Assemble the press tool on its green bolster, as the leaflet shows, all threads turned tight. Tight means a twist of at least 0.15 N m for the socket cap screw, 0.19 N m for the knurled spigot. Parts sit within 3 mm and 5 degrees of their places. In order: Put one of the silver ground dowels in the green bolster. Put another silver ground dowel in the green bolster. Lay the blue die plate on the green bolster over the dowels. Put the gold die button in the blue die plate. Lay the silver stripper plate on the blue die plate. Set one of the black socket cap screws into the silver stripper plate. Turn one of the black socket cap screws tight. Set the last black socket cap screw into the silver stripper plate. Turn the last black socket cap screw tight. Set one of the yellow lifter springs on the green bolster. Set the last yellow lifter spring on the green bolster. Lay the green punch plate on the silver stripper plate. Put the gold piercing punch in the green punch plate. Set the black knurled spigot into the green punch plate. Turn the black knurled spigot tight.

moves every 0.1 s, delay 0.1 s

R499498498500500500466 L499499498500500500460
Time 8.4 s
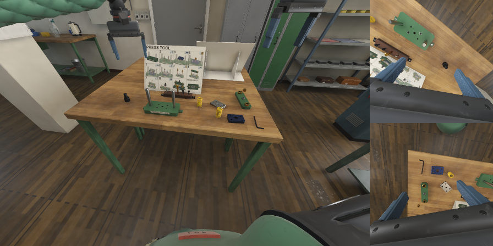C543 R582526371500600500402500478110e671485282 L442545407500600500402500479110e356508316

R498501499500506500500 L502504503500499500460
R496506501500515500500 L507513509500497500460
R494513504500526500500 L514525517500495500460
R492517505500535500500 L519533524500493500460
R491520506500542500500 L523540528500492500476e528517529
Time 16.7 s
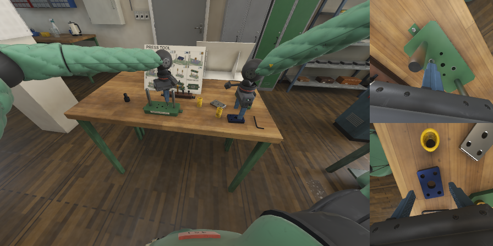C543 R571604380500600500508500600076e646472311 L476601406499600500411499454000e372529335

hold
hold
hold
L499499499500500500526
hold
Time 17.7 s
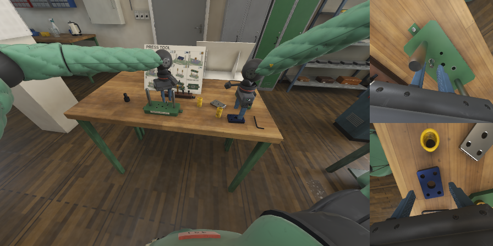C543 R571604380500600500508500600076e646472311 L476601406499600500411499454026e372529335

L502481519500525500500
L504487529500537500500e520508513
L504495534500543500500e524512516
L504499537500546500500e525515516
L504502536500546500500e528516517
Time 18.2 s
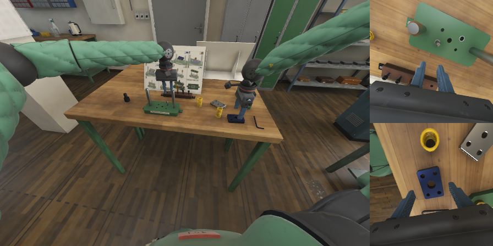C543 R571604380500600500508500600076e646472311 L478595419499600500400499510026e378530339

L504503535500545500500e528518516
L504503536501546500500e530517516
L504505535501546499500e531518516
L503510529501538500500e528519514
L502514522501528500500e524519512
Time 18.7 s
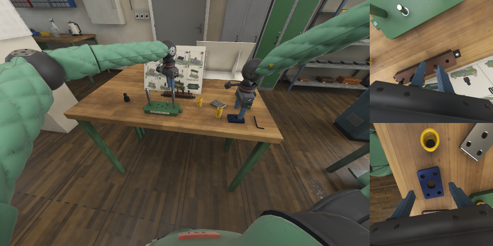C543 R571604380500600500508500600076e646471311 L480598438500600500438501578026e390536346

L500517511501515500500e517516509
L499518503500506500500
L499510499
L499504498501500500500
hold
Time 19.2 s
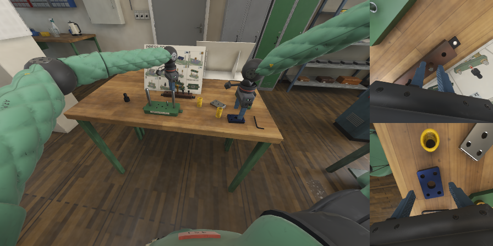C543 R571604379500600500508500600076e646471310 L481606442500600500454500589026e395542348

hold
L500498499500500500474
hold
hold
hold
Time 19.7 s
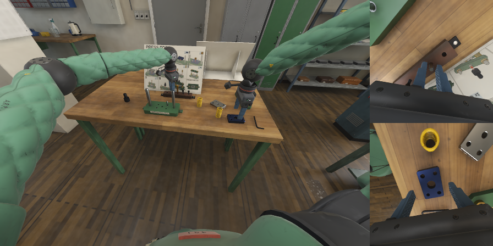C543 R571604380500600500508500600076e646472311 L481606442500600500454500589011e395542348

hold
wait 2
L499493499
L499486499
L499480498
L498479496500501500500
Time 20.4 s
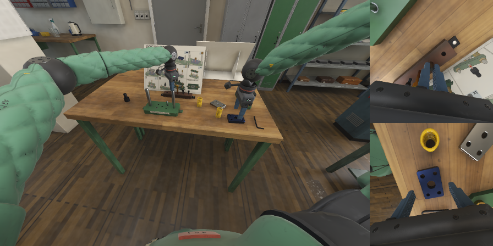C543 R571604379500600500508500600076e646472311 L481604442500600500454500589009e395541348

L493478485500507500500e493493496
L486480471500515500500e480491491
L480486459500521500500e467495485
L477492451499525500500e462500482
L475498448499527500500e461505481
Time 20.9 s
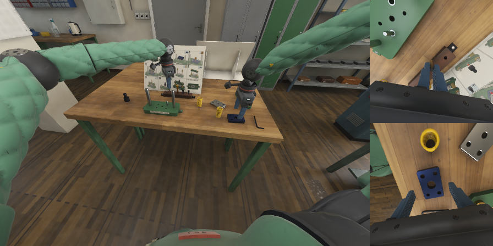C543 R571603379499600500508500600076e646471310 L476595432500600501471499596009e385535343

L476502448499527500500e461507479
L477505449499526500500e465509480
L478506451499526500500e465509478
L482509460499521500500e474510483
L487510472499515500500
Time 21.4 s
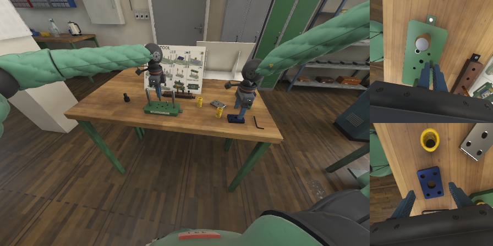C543 R571604380499600500508500600076e646472311 L465596407500600501517499599009e363537331

L493509485499508500500
hold
hold
hold
L500499498
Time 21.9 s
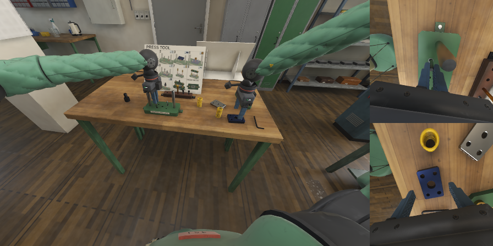C543 R571604380500600500508500600076e646472311 L461600400500600500531500595009e358539327

L500501498
L500502498
L499502498
L499501499
L499501499
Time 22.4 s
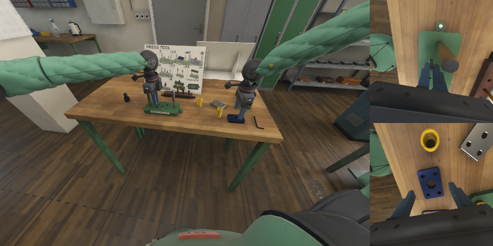C543 R571604380500600500508500600076e646472311 L461601400500600500531500595009e358539327

L500501499
L499501498
hold
L499500499
hold
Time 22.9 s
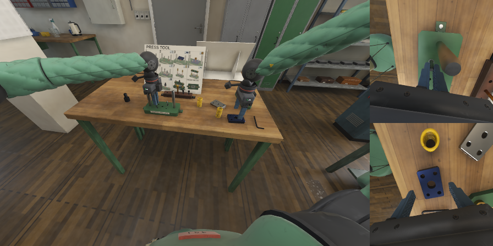C543 R571604380500600500508500600076e646472311 L461602400500600500531500595009e358540327

hold
R500506498 L499501499
R500513498 L499504498
R499517498 L499505498
R499516499e502517518 L499504499
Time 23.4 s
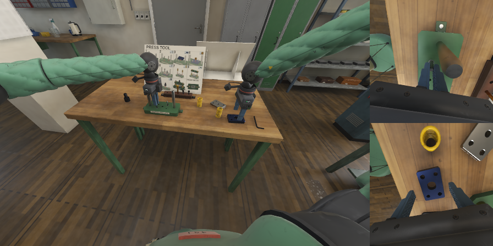C543 R571607380500600500508500600076e646473313 L461603400500600500531500595009e358541327

R499514498e508522516
R500512498e509522514
R500507499e502513511
Re499507509
hold
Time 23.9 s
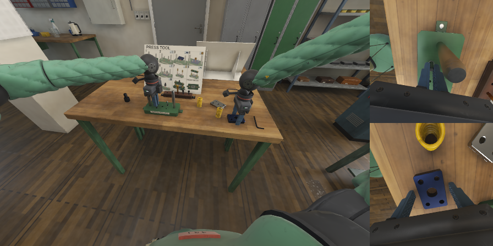C543 R571614380499600500508500600076e649480317 L461604400500600500531500595009e358541327

hold
R499498498500500500460 L500500499501500500517
R500498498500500500460
R500498499500500500460 L499500499500500500500
R500498499500500500460
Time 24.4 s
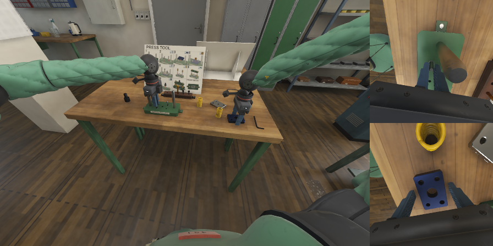C543 R571614379499600500508500600064e649480317 L461605400500600500531500595023e358541327

R499498499500500500490
R499498499500500500490 L500497498
R499497499501500500490 L500496498
R499488499 L499487498
R499476499 L498476496
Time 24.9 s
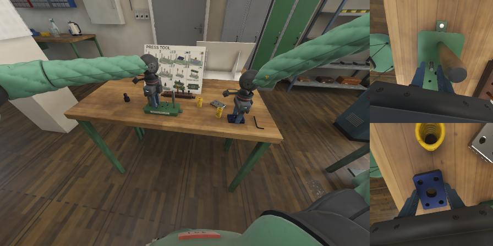C543 R571614379499600500508500600056e649480317 L461604399500600500531500595026e358541327

R500461499 L496470483e495487494
R500450498 L490471469e487487487
R499446498 L476476464e476490477
R498449499 L463483466
R498460500 L454488470
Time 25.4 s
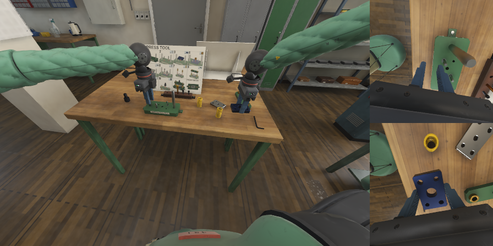C543 R571593379499600500508500600056e653475306 L455591388500600501531500595026e351535320

R499472500 L453489473
R500484500 L452488473e467500461
L454488473e470499461
L453487472e470501458
L453487472e473504459
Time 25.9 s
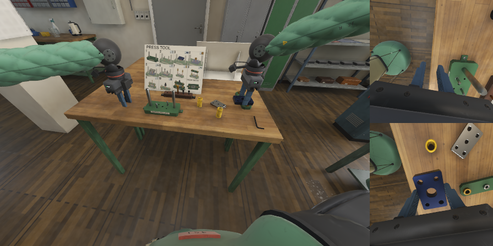C543 R571584380499600500508500600056e655473301 L432586375500600500531500595026e333534299

L451487473e474505457
R499496499 L452487474e476503456
L452488474
L452487474
L454488475
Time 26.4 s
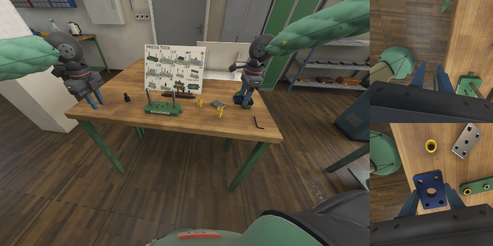C543 R571584380499600500508500600056e655473301 L407580362500600500531500595026e319535275

L456489476
L465490481e490503469
L474492486
L486495493
L495498497
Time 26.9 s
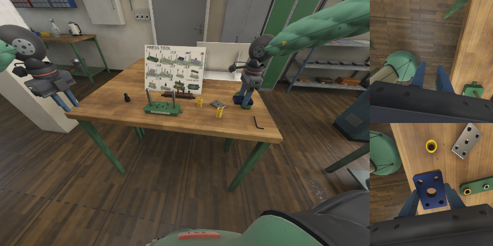C543 R571584380499600500508500600056e655473301 L389576352500600500530500595026e312538255

hold
hold
hold
hold
R501497498 L501499499
R501497498 L501499499
